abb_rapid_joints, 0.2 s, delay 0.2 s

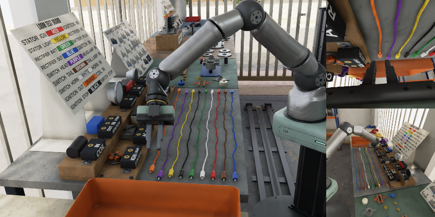R joints 20 43 -3 81 62 51 76, 722 -118 54, 54 49 -68, -67 74 0, 19. Torso joints 424. Base. Camera 1241 560 527, -59 -71 -39, -75 65 -5
MoveAbsJ [20.4,42.9,-2.6,81.3,61.6,50.9,76.3], vmax, fine, tool0;
g_MoveTo 19.0;
Set_torso [424.4];
Set_base [0.0,0.0,0.0];

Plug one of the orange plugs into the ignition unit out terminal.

MoveAbsJ [20.7,43.2,-1.6,83.1,64.4,47.9,74.9], vmax, fine, tool0;
Set_base [-0.1,-0.1,0.0];
